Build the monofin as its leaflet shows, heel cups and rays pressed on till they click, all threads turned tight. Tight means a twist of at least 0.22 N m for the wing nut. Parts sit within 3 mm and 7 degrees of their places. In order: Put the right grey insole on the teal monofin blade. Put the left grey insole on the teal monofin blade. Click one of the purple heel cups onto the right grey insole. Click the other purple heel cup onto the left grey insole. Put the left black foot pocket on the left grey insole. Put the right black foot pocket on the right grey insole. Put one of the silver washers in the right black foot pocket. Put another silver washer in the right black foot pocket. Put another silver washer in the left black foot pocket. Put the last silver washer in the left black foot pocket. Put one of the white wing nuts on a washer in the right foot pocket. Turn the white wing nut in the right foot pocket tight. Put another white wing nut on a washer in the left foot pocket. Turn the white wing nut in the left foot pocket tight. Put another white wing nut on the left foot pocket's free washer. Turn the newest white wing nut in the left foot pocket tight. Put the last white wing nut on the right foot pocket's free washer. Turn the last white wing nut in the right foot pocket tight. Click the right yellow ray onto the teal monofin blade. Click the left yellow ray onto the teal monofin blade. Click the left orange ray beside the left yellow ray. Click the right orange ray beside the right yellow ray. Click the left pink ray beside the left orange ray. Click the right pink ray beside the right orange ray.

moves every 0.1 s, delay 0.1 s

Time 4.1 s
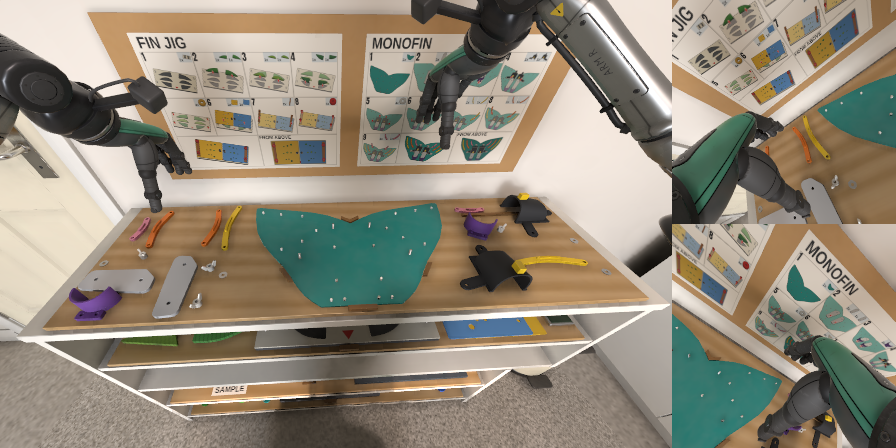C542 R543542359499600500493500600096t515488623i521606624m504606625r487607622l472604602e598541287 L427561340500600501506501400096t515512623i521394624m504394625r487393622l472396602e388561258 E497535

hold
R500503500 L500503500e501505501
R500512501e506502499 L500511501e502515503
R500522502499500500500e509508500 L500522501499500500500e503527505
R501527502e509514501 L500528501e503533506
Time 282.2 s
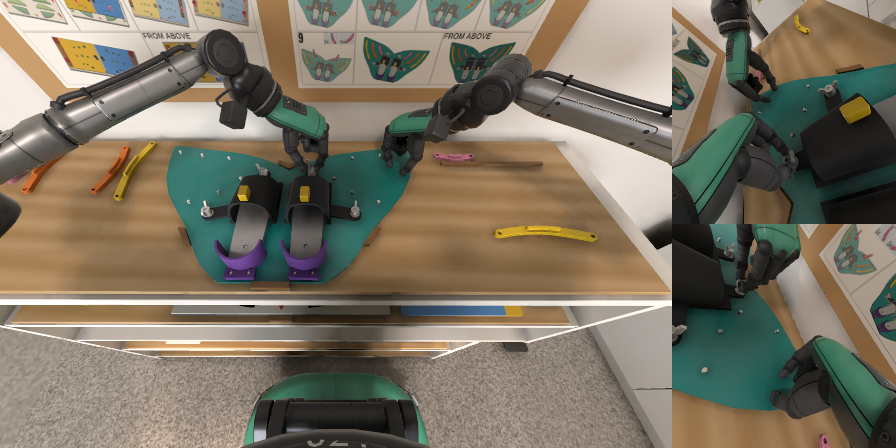C555 R530587346499600500430499571009t515529625i515564626m507544574r490540566l478539559e610539271 L487584342500600502401500486002t515465624i516441626m507455563r490457556l478458551e404544281 E500543

L500505500
hold
R500500500 L500499500
hold
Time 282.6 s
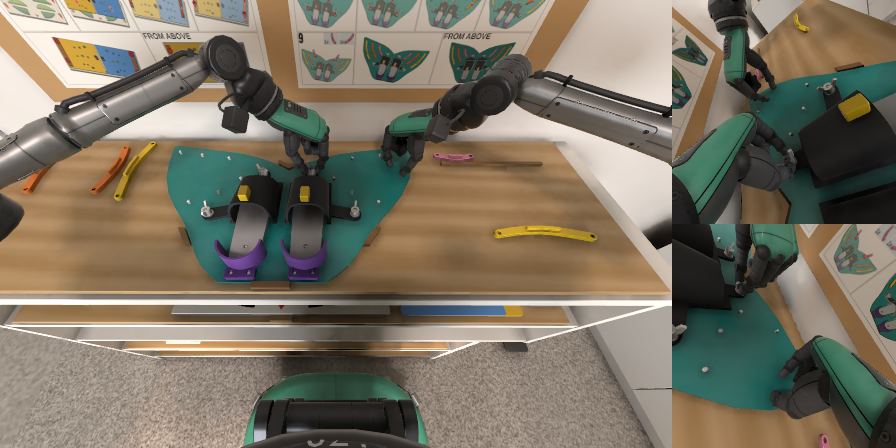C555 R530587346499600501430499571010t515529625i515564626m507544574r490540566l478539559e610539271 L487585342500600502401500486002t515465624i516441626m507455563r490457556l478458551e404545282 E500543

Ri500501499 L500500500
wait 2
Ri500500501
Lt502492498i501508498
L500500500499501500500t500498499i500502499
R500501500i500499500 L500500500499502500500t500501500i500499500
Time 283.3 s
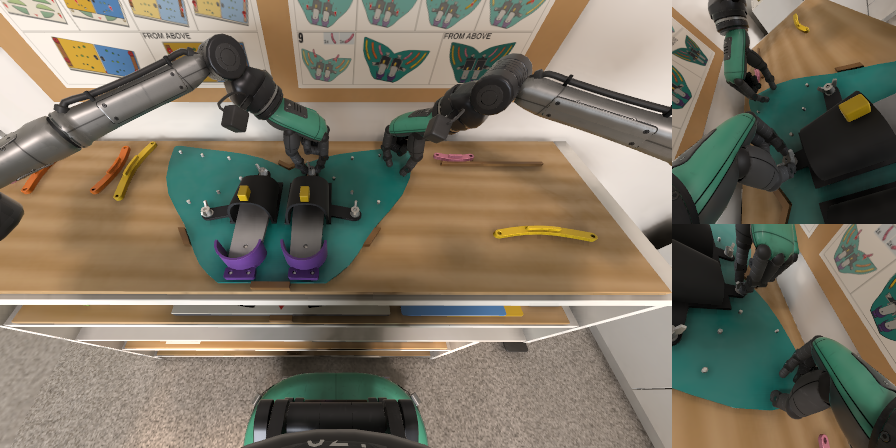C555 R530587346499600500430499571010t515529625i515565626m507544574r490540566l478539559e610539271 L487585342500600502401500487002t515465624i516441626m507455563r490457556l478458551e404544282 E500543

R500502500 L500500500500503500500t500501500i500499500
L500498500t500502500i500498500
L500492500500499500500t500502500i500498500
L500486500t500506500i499494499m500500502r500501502l500501501
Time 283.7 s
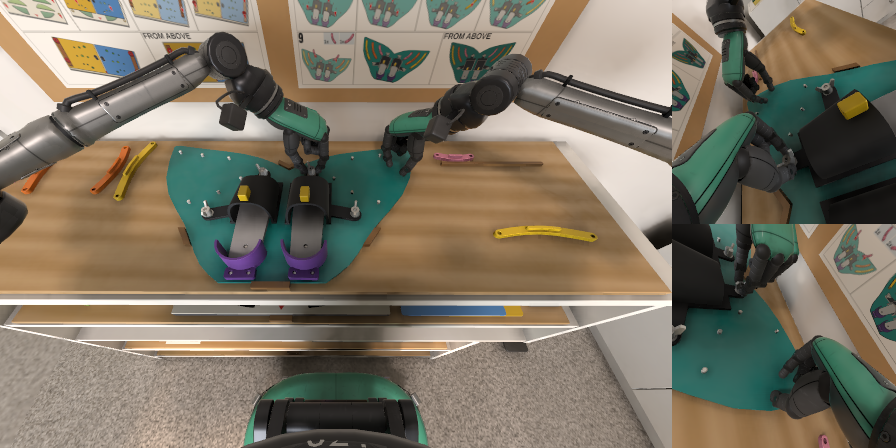C555 R530587346499600501430499571010t515529625i515564626m507544574r490540566l478539559e610539271 L487585342500600501401500489005t515467624i516439626m507455563r490457556l478458551e405544282 E500543

Ri499500499 L500485500500504500500t500510500i499490500m500502504r500502504l501502503
Rt499500500 L498489500500510500500m500501508l501502506
R500502500 L491495501500514500500t500505500i500495500m500501504r500501506l500500504
R500502500 L482499502500515500500l500500502
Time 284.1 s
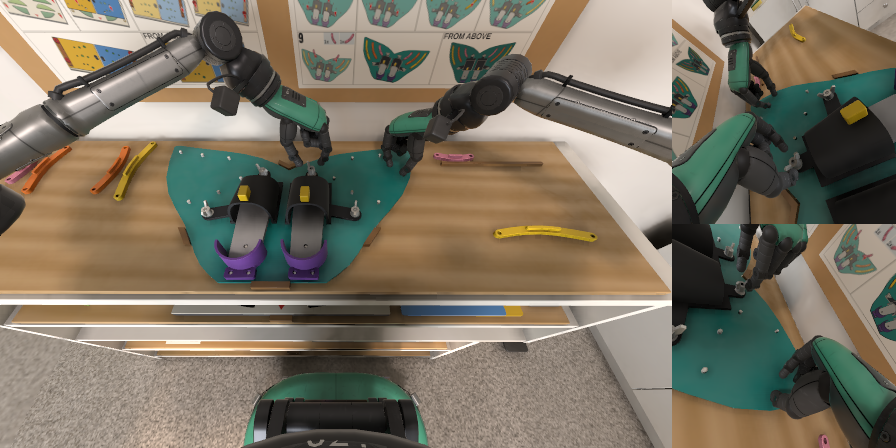C555 R530587346499600500430499571009t515530624i515564625m507544574r490540566l478539559e610539271 L487579342500600501400500497018t515476624i515429626m507456569r490459560l479460555e406543283 E500543

Ri500500501 L474501502500514500500m499500502r500500504l500500502
L473503502500513501500m499500505r500500502
L482508503499508501500r500500502
L495512505m500500502r500500502l500500502
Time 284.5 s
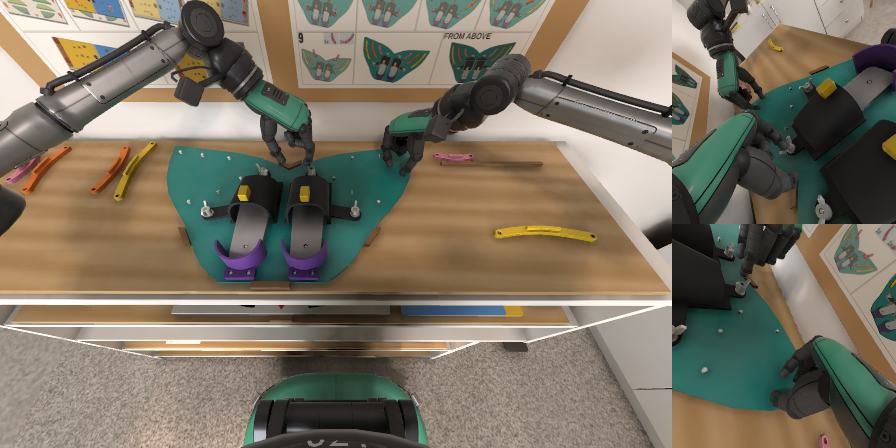C555 R530587346499600500430499571009t515529625i515564626m507544574r490540566l478539559e610539271 L477580342500600502401500516019t515477624i515429625m506457572r490459564l478460558e405544282 E500543

Ri500501500 L503510508m500500501
L507504510500500500500
L510500510l501501501
L513499507r500501500e511496507
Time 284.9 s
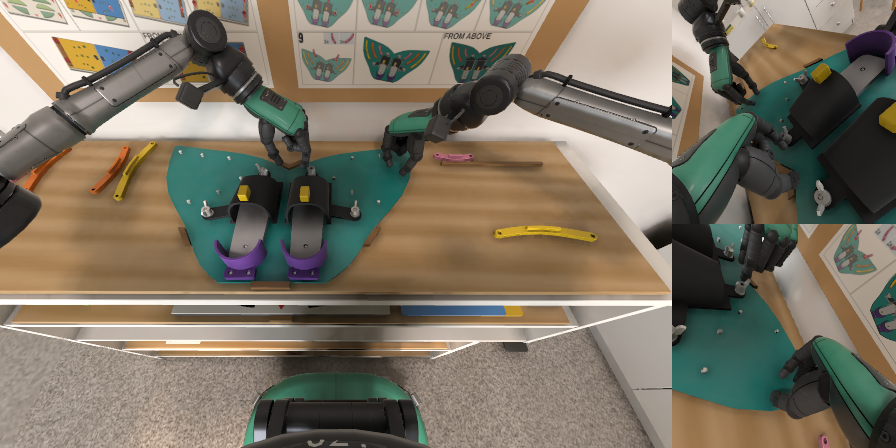C555 R530587346499600501430499571009t515529624i515564625m507544574r490540566l478539559e610539271 L478583345500600501402500517018t515477624i516430625m506457574r490459566l478460559e409545285 E500543

L515500502e508496505
L515500497
L513500491i498495501
L510500488i498493501
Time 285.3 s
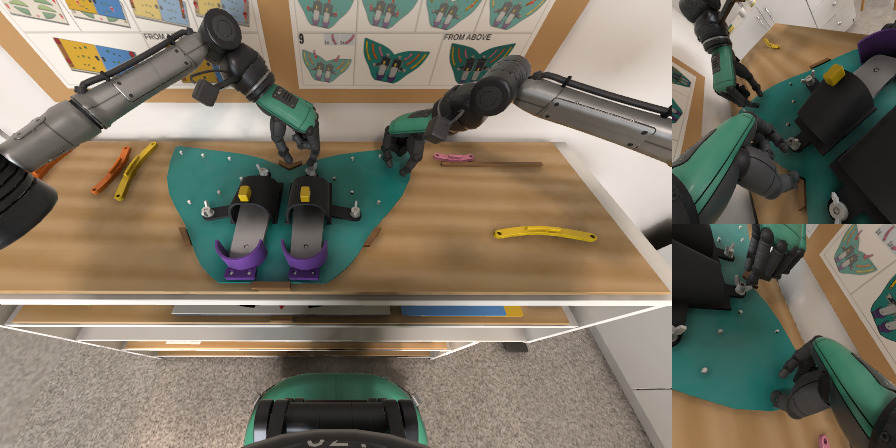C555 R530588346499600501430499571009t515529624i515564625m507544574r490540566l478539559e610539271 L483583346500600501402500517016t515477624i516435624m506457574r490460566l479461560e411544286 E500543

Ri499501500 L505500485i498491501
Ri499502500 L500501484i499491501
L494502486i499491501
Rt500499499 L490502488
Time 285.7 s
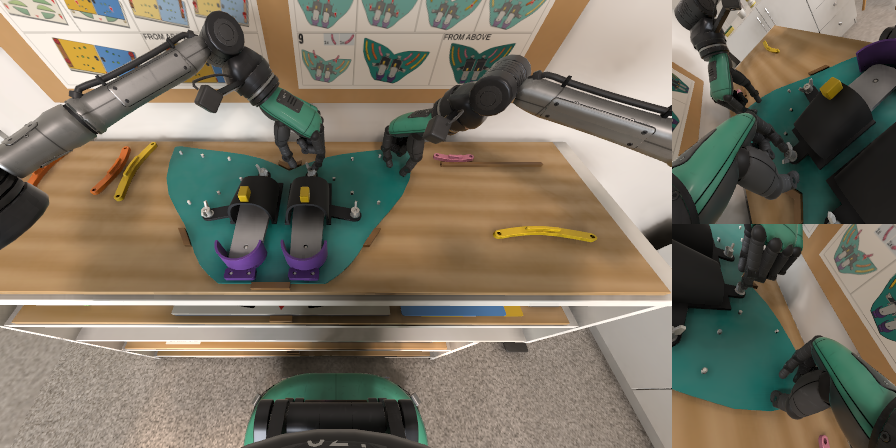C555 R530587346499600500430499571010t515529624i515564625m507544574r490540566l478539559e610539271 L484583341500600501401500517020t515477624i514428625m506457574r490460566l479461560e408545283 E500543

L486500495
L486500500i501503500
L487501506i501505500
Rt500501501 L489501510i502508500
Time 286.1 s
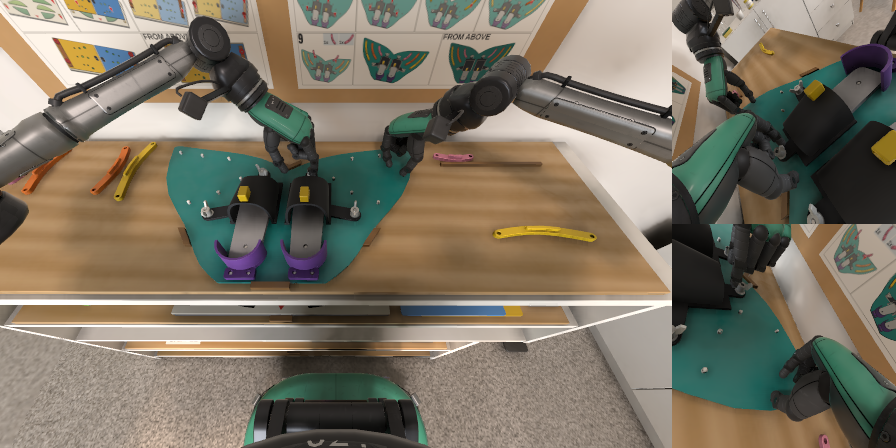C555 R530588346499600501430499571011t515528624i515565625m507544574r490540566l478539559e610539271 L479583339500600501401500517023t515477624i514420626m506457574r490460566l479461560e404545282 E500543

Rt500501501 L493501513i501510500
R500502500 L498501516i501511499
L504501516i500510499
Ri500499500 L509500513
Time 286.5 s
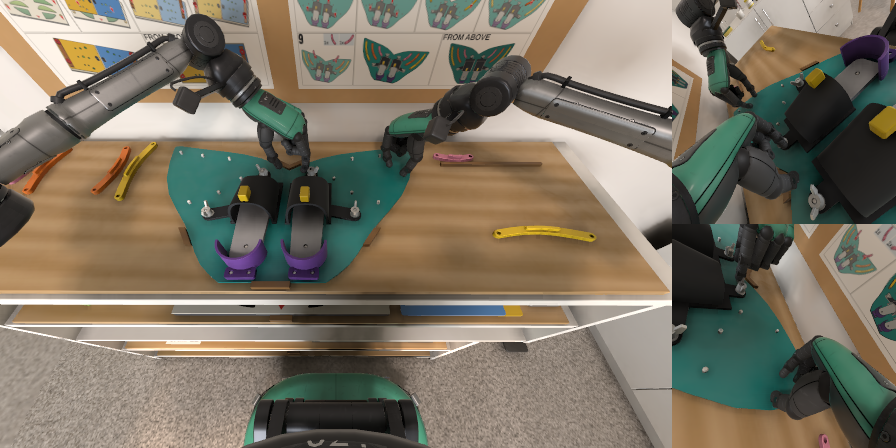C555 R530588346499600501430499571011t515529624i515565625m507544574r490540566l478539559e610539271 L477584344500600501402500517019t515477624i516430626m506457574r490460566l479461560e408545284 E500543

L514500508i499502499
L516500503i498498500e508496506
L515500497i498495500e503497503
L512500493i498492501
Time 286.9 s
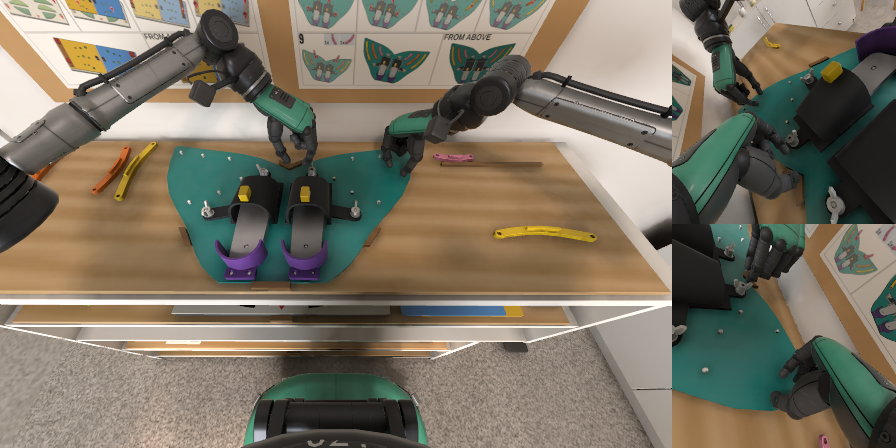C555 R530587346499600500430499571011t515528625i515564625m507544574r490540566l478539559e610539271 L482583347500600501401500517014t515477624i516438624m506457574r490460566l479461560e411544286 E500543

Rt501502500 L508500493i498490501
Li499489502
Li499488502
Rt501502499 Li499487502
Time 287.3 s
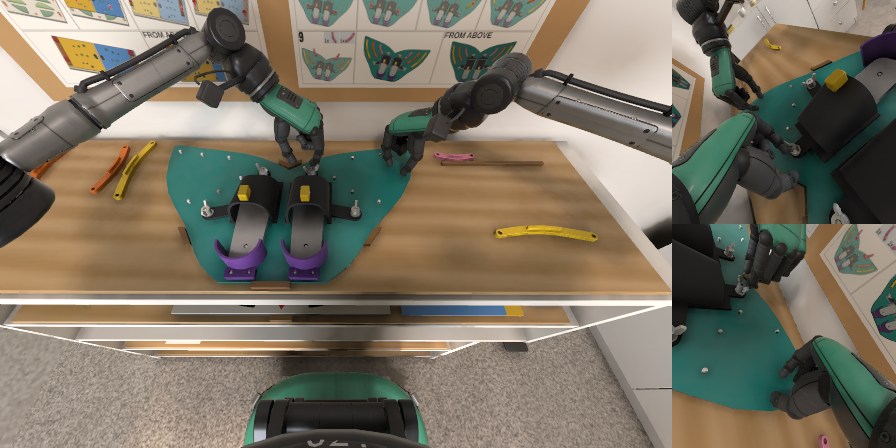C555 R530587346499600500430499571011t515528625i515564625m507544574r490540566l478539559e610539271 L484583345500600501401500517016t515477624i515435624m506456574r490460566l479461560e411544286 E500543

Rt501502499 Li499487502
Li499489501
L502500498
Rt500499500 L503501493i500498500
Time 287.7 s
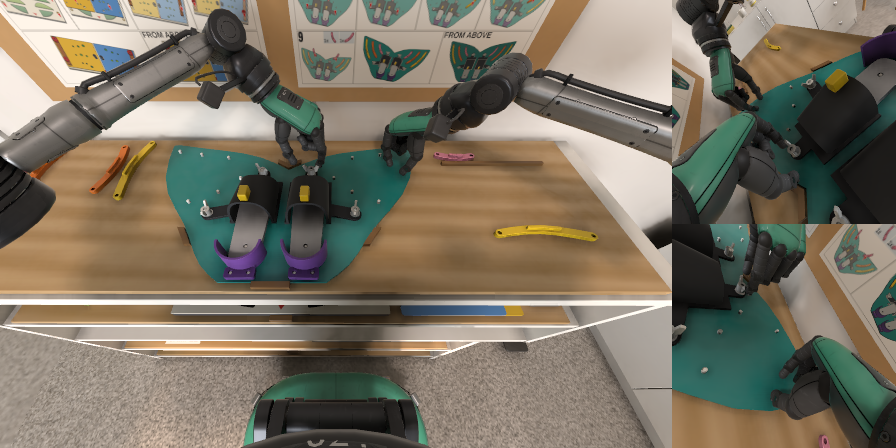C555 R530587346499600501430499571008t516530624i515564625m507544574r490540566l478539559e610539271 L484583345500600501401500517022t515477624i514424626m506456574r490460566l479461560e411544286 E500543

L502501489i500501500
L498501487i501504500
Ri500501500 L493499489i501506500
L490500492i501507499
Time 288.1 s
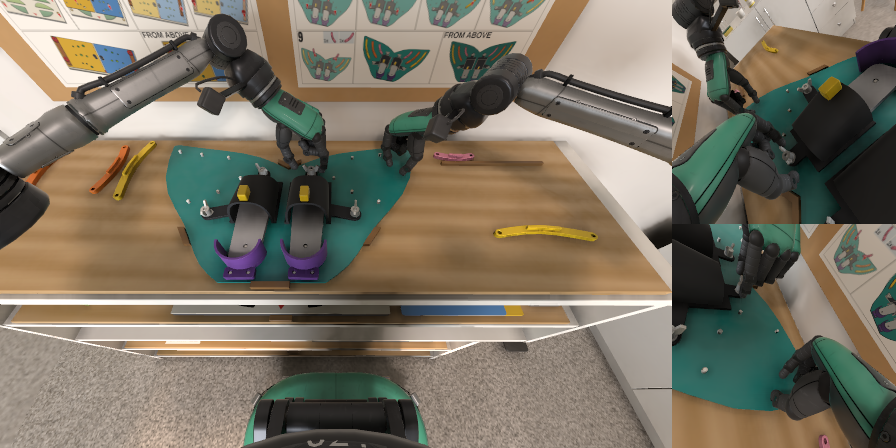C555 R530587346498600501430498571009t515530624i515564625m507544574r490540566l478539559e610539271 L484584340500600501401500517022t515477624i515423626m506457574r490460566l479461560e407545284 E500543

L487500496499501500500
L486501500
Ri500501501 L487501505
Rt499499501 L490501509
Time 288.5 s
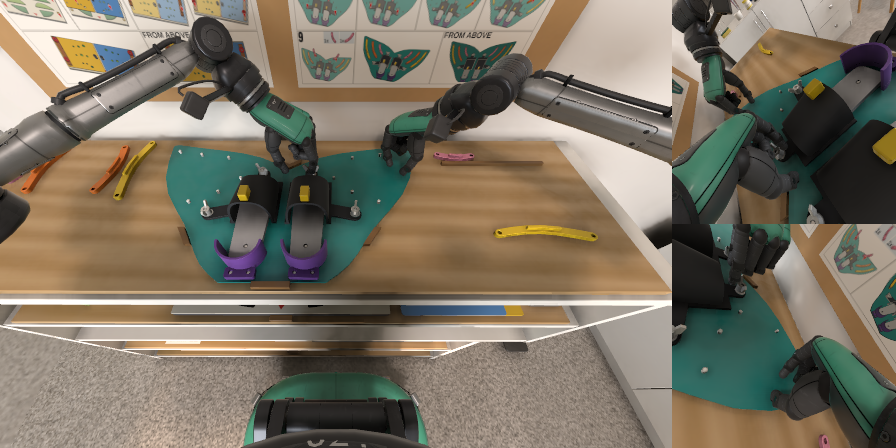C555 R530587346499600501430498571009t515530624i515564625m507544574r490540566l478539559e610539271 L479584339500600501402500518019t515477624i515429625m506457574r490460566l479461560e405545282 E500543

L494501512
L499501514
L504500515
L509500513i499501500
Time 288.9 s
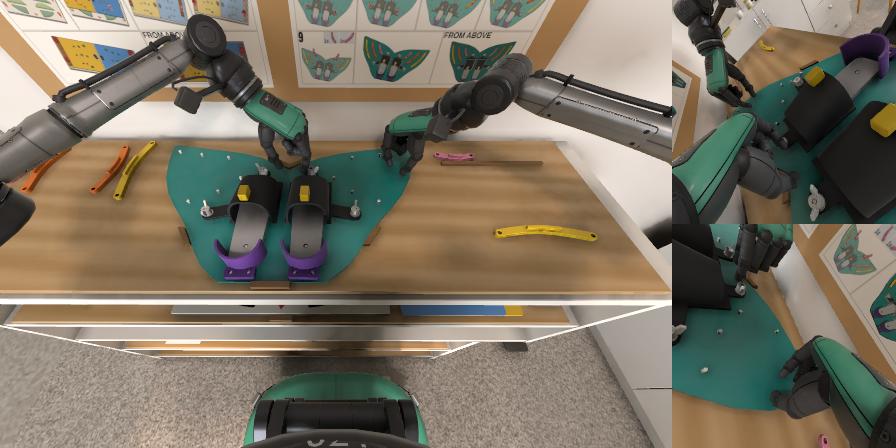C555 R530587346499600501430498571009t515530625i515564626m507544574r490540566l478539559e610539271 L477584344500600500402500518019t515477624i516429625m506457574r490460566l479461560e408545284 E500543

L512500510
Ri499501500 L515500504i498499501
L515501499i497497501
L514501493i497494501
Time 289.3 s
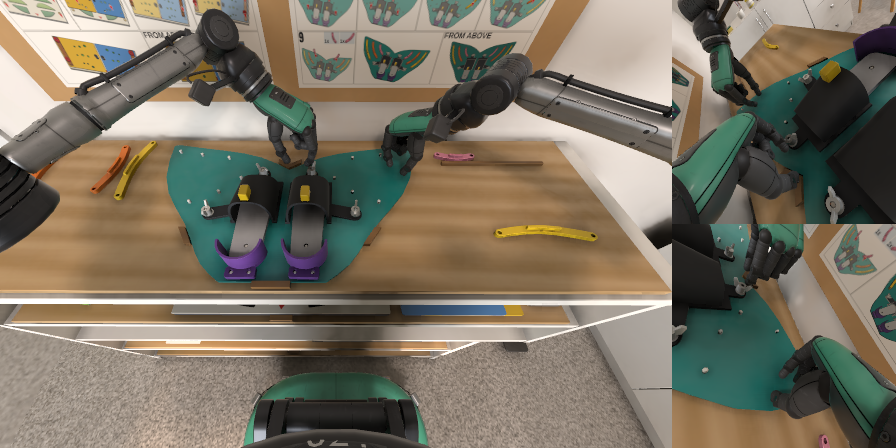C555 R530587346499600501430499571010t514529625i515564626m507544574r490540566l478539559e610539271 L482584346500600500402500518016t515477624i516434625m506457574r490460566l479461560e412545286 E500543

Rt501500500 L510501489i498493501e495498497
L505500486i499493501
L500499484i499495500
Rt500500499 L495499486
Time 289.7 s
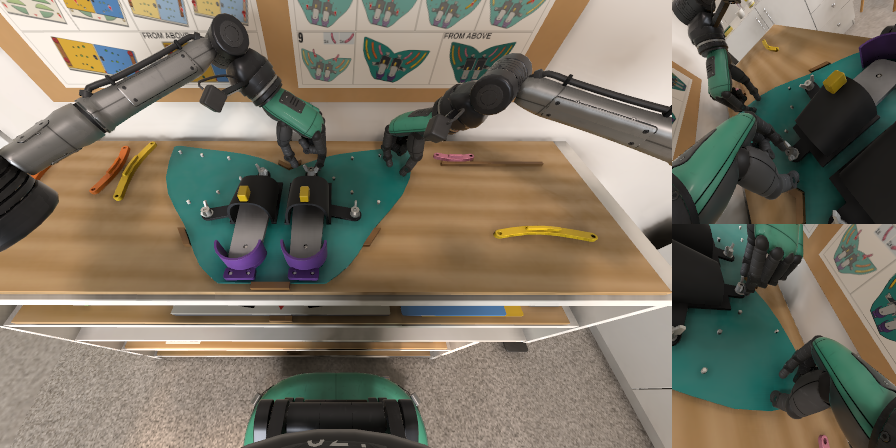C555 R530587346499600500430499571010t515529625i515564626m507544574r490540566l478539559e610539271 L485584342500600500402500518019t515477624i514428626m506456574r490460566l479461560e409545285 E500543

L490500490i500499499
Ri500501499 L487500495i501503499
L485501499i501505499
Rt500500501 L486501504i501507500
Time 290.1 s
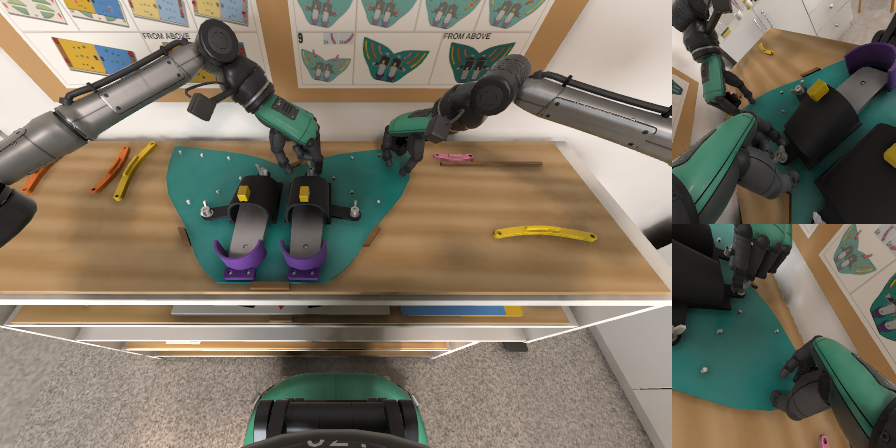C555 R530587346498600501430498571010t515529624i515565625m507544574r490540566l478539559e610539271 L481584339500600501402500518022t515477624i514422625m506457574r490460566l479461560e405545282 E500543

L488501509i501508500
L492501513i501509499
Ri500499501 L497501515i501510499
L503501516i500508499
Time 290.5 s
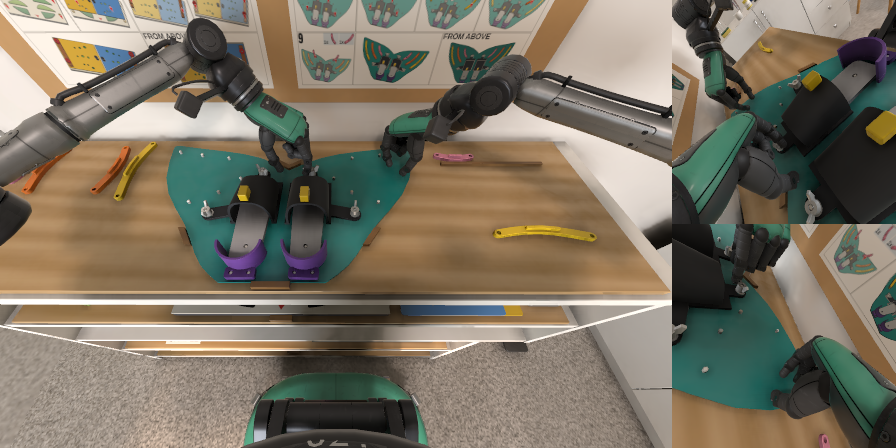C555 R530587346499600501430499571009t515530624i515565625m507544574r490540566l478539559e610539271 L477585342500600500402500518020t515477624i515427625m506457574r490460566l479461560e407545283 E500543

Rt500499500 L508500514i500506499
Rt500499500 L512500510i499502500
L515501505
Rt500499500 L515501499i498496501
